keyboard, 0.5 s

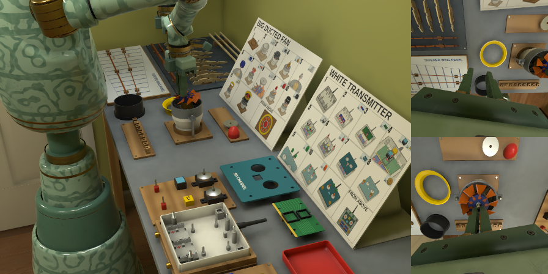R -95 719 1553, 0 100 -1, 50 -1 -87, 5. L -136 664 1768, 1 100 -1, 6 -1 -100, 28. Base. Camera 859, -2 49 87, 100 3 0

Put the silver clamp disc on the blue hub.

R> a1 r6 z5
